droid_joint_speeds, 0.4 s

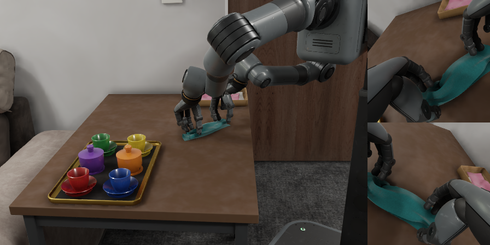R joints 17 5 -69 101 -11 -91 87, 391 123 30, -10 16 -98, 97 -18 -13, 38, tips 17 20 123, 26 74 125, 6 74 125, -13 40 67. L joints 15 87 -59 127 35 -31 54, 423 257 29, -17 -9 -98, -94 31 13, 38, tips 17 -19 123, 26 -74 125, 6 -74 124, -13 -40 66. Torso joints 659. Base. Camera -338 1290 584, 57 -73 -38, -80 -60 -4

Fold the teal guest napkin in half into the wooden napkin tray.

[0.01, -0.02, 0.02, 0.00, 0.05, -0.03, -0.04, 0.61, 0.000, 0.000, 0.000, 0.000, 0.000, 0.000, 0.000, 0.000, 0.000, 0.000, 0.000, 0.000, 0.01, 0.04, 0.00, 0.02, 0.04, -0.02, -0.02, 0.60, 0.000, 0.000, 0.000, 0.000, 0.000, 0.000, 0.000, 0.000, 0.000, 0.000, 0.000, 0.000, 0.000, 0.000, 0.000, 0.000]
